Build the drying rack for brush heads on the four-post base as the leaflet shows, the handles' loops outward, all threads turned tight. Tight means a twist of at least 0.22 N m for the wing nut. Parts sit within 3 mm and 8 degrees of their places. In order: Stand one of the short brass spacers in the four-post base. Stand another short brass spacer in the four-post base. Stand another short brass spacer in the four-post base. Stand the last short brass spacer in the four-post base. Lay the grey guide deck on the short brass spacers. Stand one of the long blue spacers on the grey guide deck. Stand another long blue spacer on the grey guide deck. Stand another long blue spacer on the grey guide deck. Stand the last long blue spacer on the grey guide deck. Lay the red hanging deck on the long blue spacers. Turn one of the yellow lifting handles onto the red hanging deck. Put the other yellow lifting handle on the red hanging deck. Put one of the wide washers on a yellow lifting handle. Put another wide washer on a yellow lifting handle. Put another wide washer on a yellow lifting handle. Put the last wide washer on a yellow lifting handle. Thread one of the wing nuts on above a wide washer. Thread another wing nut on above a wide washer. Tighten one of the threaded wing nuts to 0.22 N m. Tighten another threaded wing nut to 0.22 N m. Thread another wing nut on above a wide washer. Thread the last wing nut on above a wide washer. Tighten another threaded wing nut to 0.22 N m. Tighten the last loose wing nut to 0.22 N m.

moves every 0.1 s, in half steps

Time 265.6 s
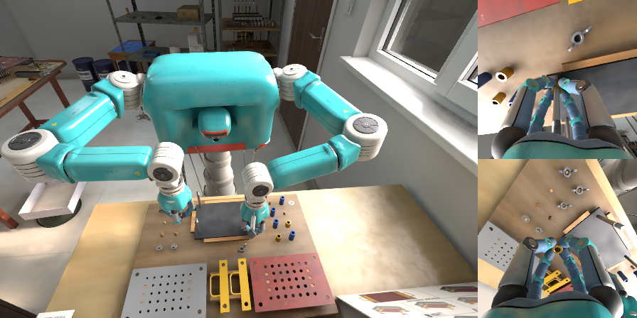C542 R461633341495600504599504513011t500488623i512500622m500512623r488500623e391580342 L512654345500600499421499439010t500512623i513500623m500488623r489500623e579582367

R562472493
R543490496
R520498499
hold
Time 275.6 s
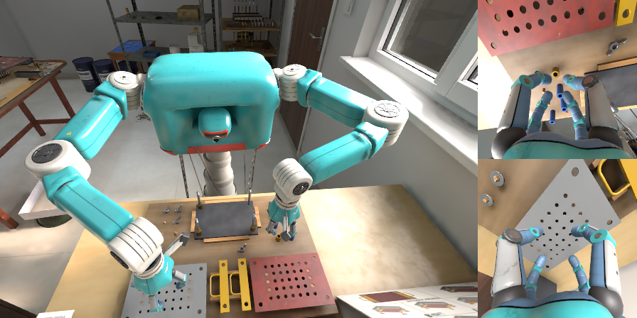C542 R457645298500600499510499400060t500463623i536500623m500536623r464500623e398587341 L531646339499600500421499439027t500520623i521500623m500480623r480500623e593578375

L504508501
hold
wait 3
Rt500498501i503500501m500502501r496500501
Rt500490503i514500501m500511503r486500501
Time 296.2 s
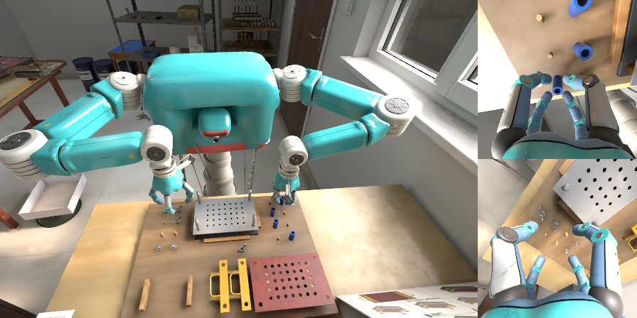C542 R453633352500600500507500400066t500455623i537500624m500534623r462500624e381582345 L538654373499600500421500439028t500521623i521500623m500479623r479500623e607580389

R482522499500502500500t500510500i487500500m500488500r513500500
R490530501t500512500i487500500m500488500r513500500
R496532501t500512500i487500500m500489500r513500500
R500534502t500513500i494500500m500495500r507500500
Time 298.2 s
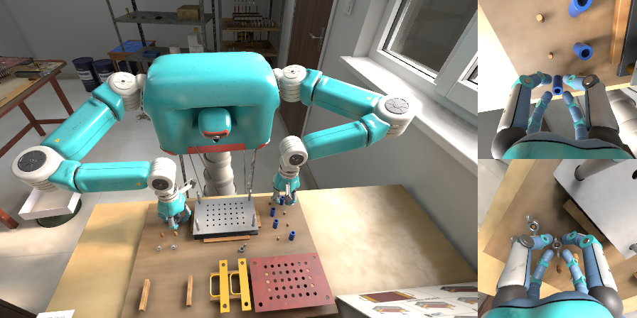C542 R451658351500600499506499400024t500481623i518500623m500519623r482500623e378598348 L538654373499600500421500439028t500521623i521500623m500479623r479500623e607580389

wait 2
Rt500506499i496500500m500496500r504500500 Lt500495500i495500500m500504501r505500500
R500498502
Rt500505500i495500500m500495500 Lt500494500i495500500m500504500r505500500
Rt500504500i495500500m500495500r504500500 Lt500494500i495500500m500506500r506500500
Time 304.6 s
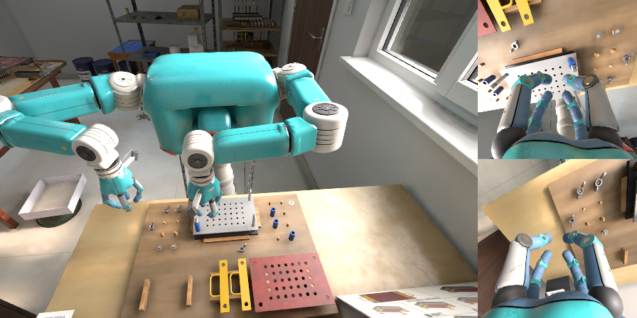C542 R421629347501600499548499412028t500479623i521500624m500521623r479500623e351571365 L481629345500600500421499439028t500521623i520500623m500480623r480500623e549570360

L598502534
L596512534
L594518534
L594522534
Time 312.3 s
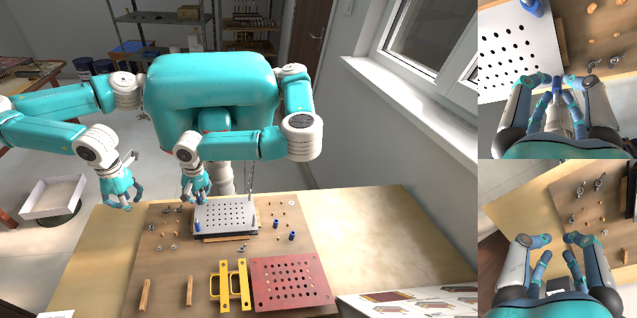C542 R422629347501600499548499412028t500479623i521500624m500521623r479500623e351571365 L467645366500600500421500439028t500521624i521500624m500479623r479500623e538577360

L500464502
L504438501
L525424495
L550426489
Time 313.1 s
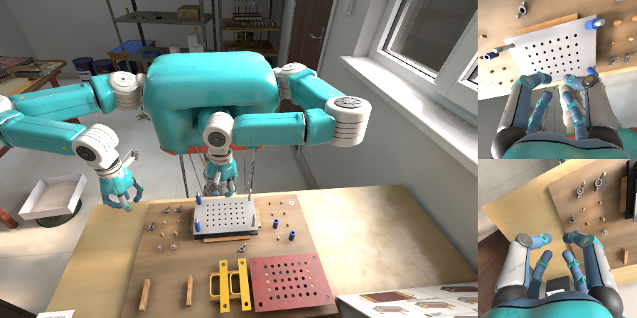C542 R422629347501600499548499412028t500479623i521500624m500521623r479500623e351571365 L491628360500600500421500439028t500521624i521500624m500479623r479500623e561567361

L605514475
L604520476
L602526476
L600530476
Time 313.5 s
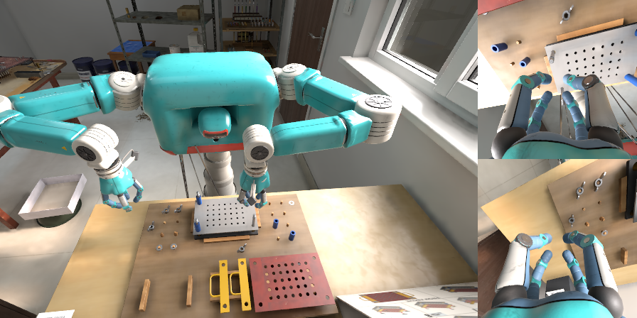C542 R421629347501600499548499412028t500479623i521500624m500521623r479500623e351571365 L514633354499600500421499439028t500521624i521500624m500479623r479500623e582569369

L596540477
L585550482
L561554486
L533550493e516520512
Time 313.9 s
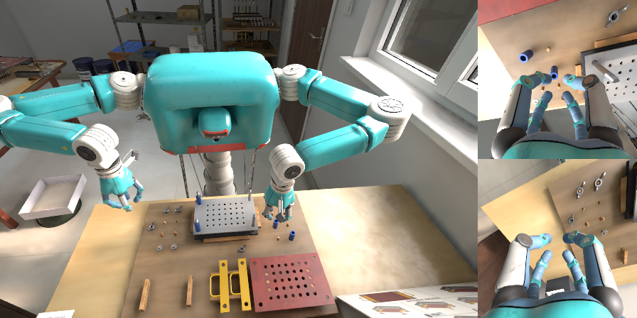C542 R422629347501600499548499412028t500479623i521500624m500521623r479500623e351571365 L529644350499600500421500439028t500521624i521500624m500479623r479500623e595575377

L512530498
hold
hold
hold
hold
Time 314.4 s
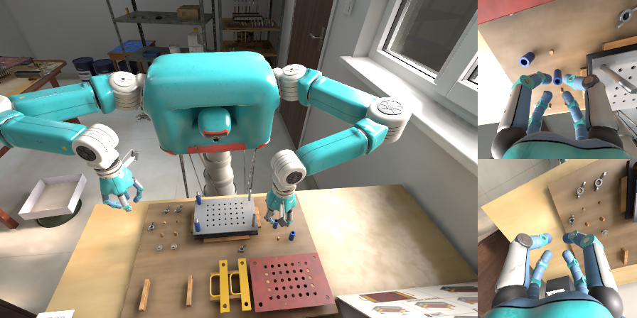C542 R421629347501600499548499412028t500479623i521500624m500521623r479500623e351571365 L530647350500600500421500439028t500521624i521500624m500479623r479500623e596576377

L500510500
L500524502
L500530502
L500526502
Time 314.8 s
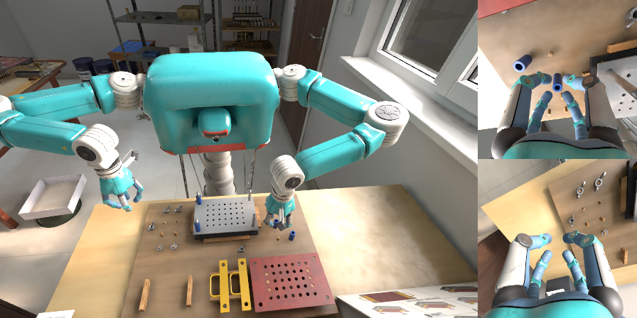C542 R422629347501600499548499412028t500479623i521500624m500521623r479500623e351571365 L530652350500600500421500439028t500521624i521500624m500479623r479500623e595579377

L500514502
hold
hold
Lt500495500i495500500m500504500r504500500
Lt500494500i494500500m500505500r505500500
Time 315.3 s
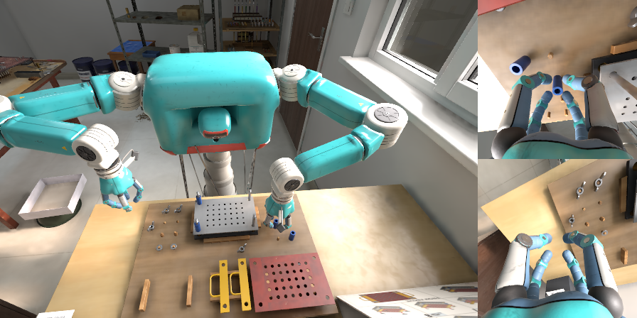C542 R422629347501600499548499412028t500479623i521500624m500521623r479500623e351571365 L530654350500600500421500439025t500519624i519500624m500481623r481500623e595580377

Lt500494500i494500500m500505500
Lt500494500i493500499m500506500r505500500
Lt500494500i493500499m500506500r505500500
Lt500494500m500506500r505500500
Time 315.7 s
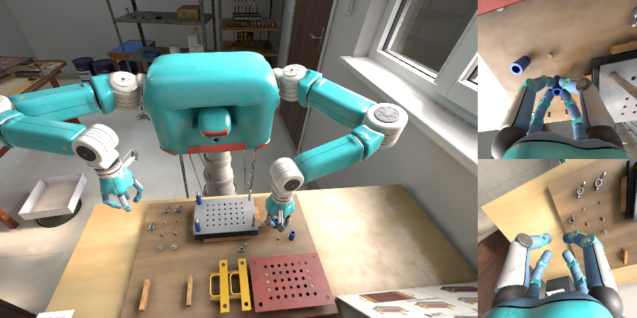C542 R422629347501600499548499412028t500479623i521500624m500521623r479500623e351571365 L530654350499600500421500439014t500513624i513500624m500486624r486500623e595580377

Lt500499499i499500499m500501499r505500500
Lt500495497i494500497m500506496r505500497
Lt500491495i488500494m500513493r511500494
Lt500488493i484500491m500516491r514500491
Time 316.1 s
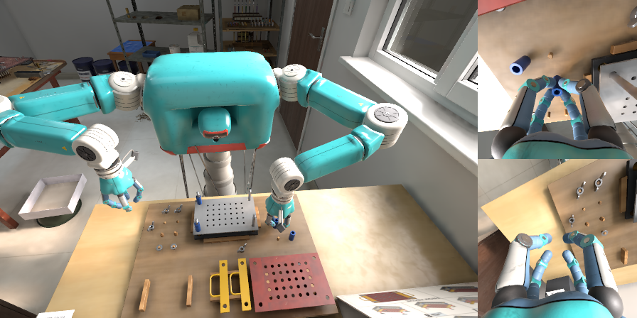C542 R422629347501600499548499412028t500479623i521500624m500521623r479500623e351571365 L530654350499600500421500439011t500512624i512500623m500487623r487500623e595580377

L500492502t500491495i487500493m500513494r511500494
L498468502m500512494
L494440499
L480418495
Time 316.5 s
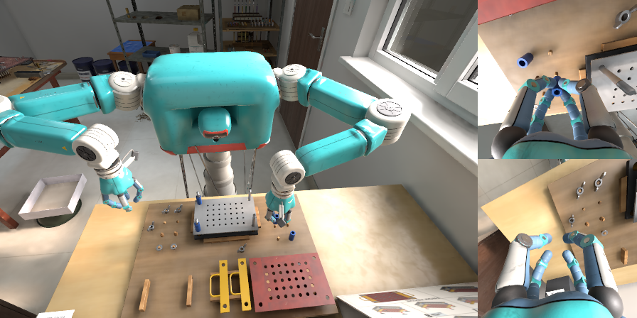C542 R422629347501600499548499412028t500479623i521500624m500521623r479500623e351571365 L529645349499600500421499439011t500511623i512500623m500487623r488500623e595577377

L463408493
L443412488
L432424484
L437452487
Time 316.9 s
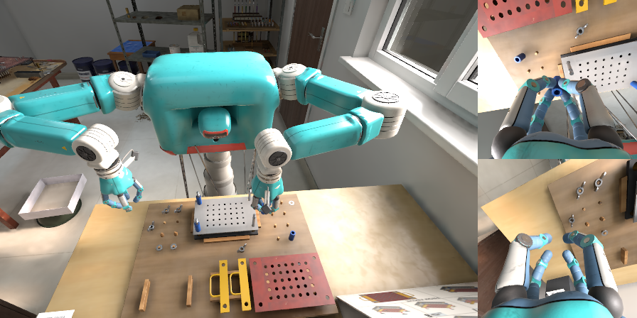C542 R421629347501600499548499412028t500479623i521500624m500521623r479500623e351571365 L517628346500600500421500439011t500511623i512500623m500487623r488500623e587568372

L451476491
L472492496
hold
hold
hold
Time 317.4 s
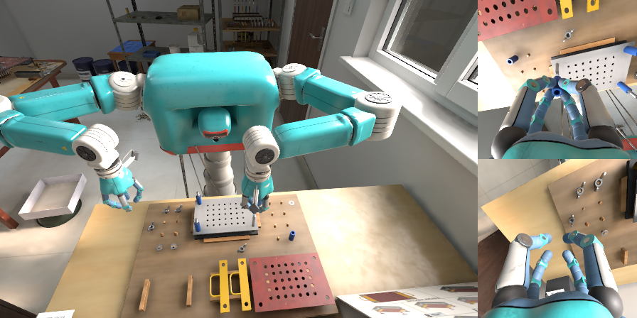C542 R422629347501600499548499412028t500479623i521500624m500521623r479500623e351571365 L512627346500600500421500439011t500511623i512500623m500487623r488500623e581567368

hold
L500510500
L500522500
L500528500e498510498
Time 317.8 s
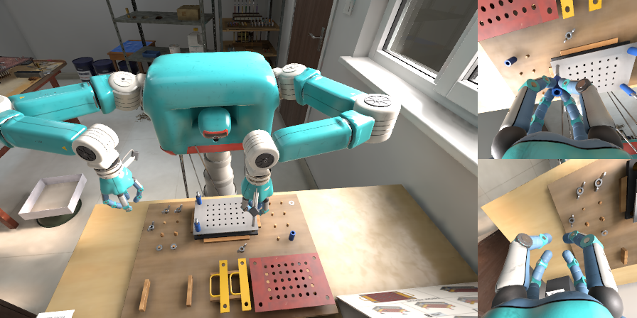C542 R422629347501600499548499412028t500479623i521500624m500521623r479500623e351571365 L512630345500600500421500439011t500511623i512500623m500487623r488500623e581569368

L500528500
L500544502
L500560502
L500556502
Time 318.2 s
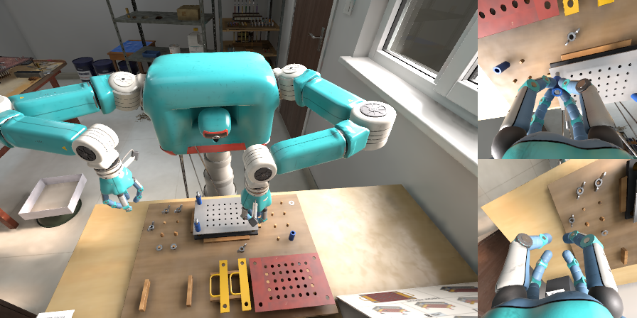C542 R422629347501600499548499412028t500479623i521500624m500521623r479500623e351571365 L512641345500600500421500439011t500511623i512500623m500487623r488500623e580573367

L500540502
L502518502
L500504502
L500498502
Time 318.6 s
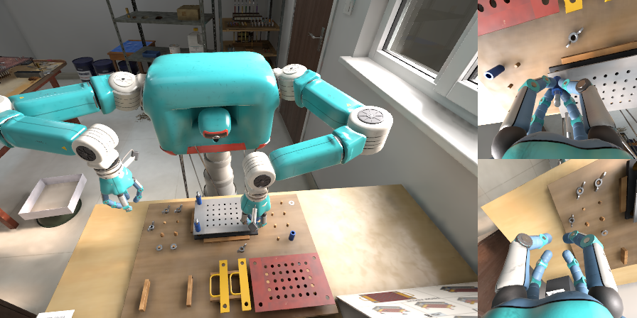C542 R422629347501600499548499412028t500479623i521500624m500521623r479500623e351571365 L512645345500600500421500439011t500511623i512500623m500487623r488500623e580577367

hold
Lt500493497i490500495m501509496r508500496
Lt500498499i497500499m500503499r503500499
Lt500501500i501500500m500499500r499500500
Lt500502500i502500500m500498500r498500500
Lt500503500i503500500m500497500r497500500
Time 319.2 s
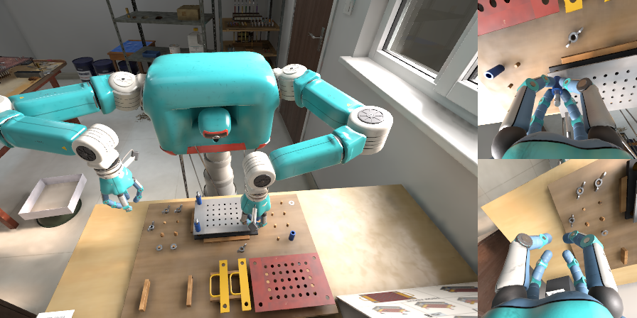C542 R421629347501600499548499412028t500479623i521500624m500521623r479500623e351571365 L512645345500600500421500439015t500514624i514500623m500486623r486500623e580577367

Lt500504500i504500500m500496500r496500500
Lt500507500i507500500m500493500r493500500
Lm500495500r495500500
Li504500500
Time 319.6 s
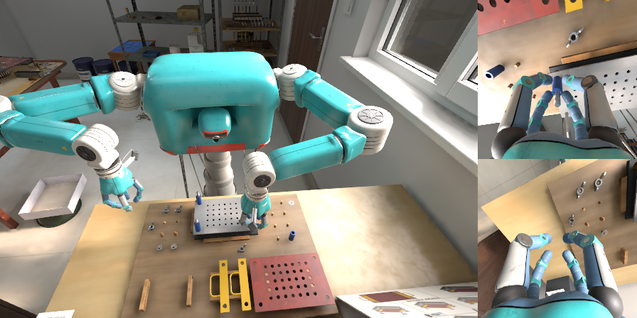C542 R422629347501600499548499412028t500479623i521500624m500521623r479500623e351571365 L512645345500600500421500439027t500520624i520500623m500480623r480500623e580577367

hold
hold
L500496500
L500490500
L500466502
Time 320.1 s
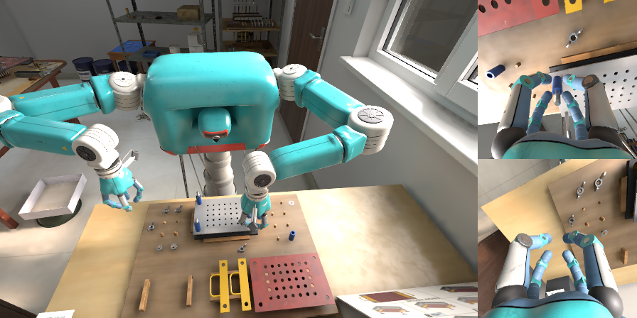C542 R422629347501600499548499412028t500479623i521500624m500521623r479500623e351571365 L512644345500600500421500439028t500521624i521500623m500479623r480500623e580577367

L504444503
L525442497
L550456491
L576488489
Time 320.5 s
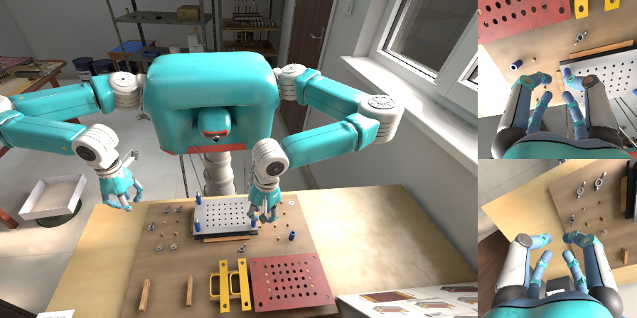C542 R421629347501600499548499412028t500479623i521500624m500521623r479500623e351571365 L519634344500600500421499439028t500521624i521500623m500479623r480500623e585571370

L589520486
L591540485
L585544486
L564544491
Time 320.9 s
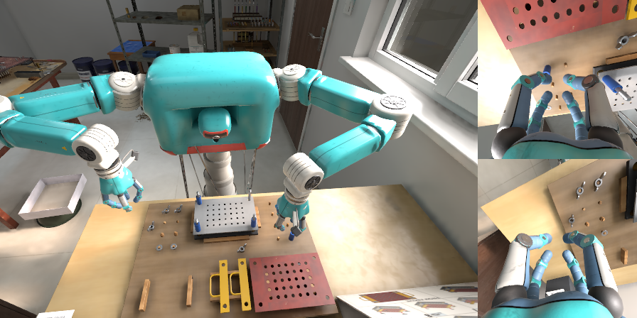C542 R422629347501600499548499412028t500479623i521500624m500521623r479500623e351571365 L538643340499600500421499439028t500521624i521500623m500479623r480500623e597574379

L541538496
L521522497
hold
hold
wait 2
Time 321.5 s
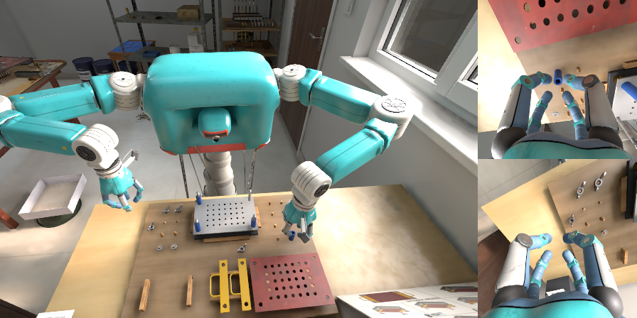C542 R422629347501600499548499412028t500479623i521500624m500521623r479500623e351571365 L542647339499600500421499439028t500521624i521500623m500479623r480500623e600577381

hold
L498496502
hold
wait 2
L500512502
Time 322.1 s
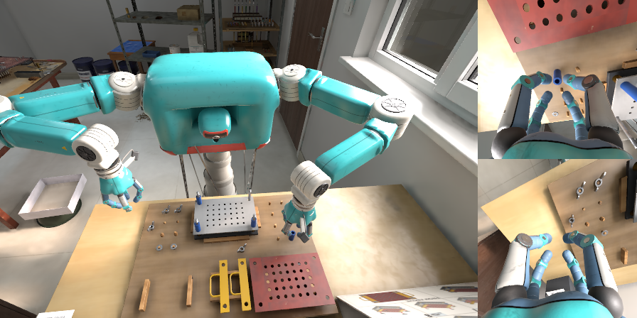C542 R422629347501600499548499412028t500479623i521500624m500521623r479500623e351571365 L542647340499600500421499439028t500521624i521500623m500479623r480500623e600576381

L500526502
L500530502
L500526502e495510495
L500514502
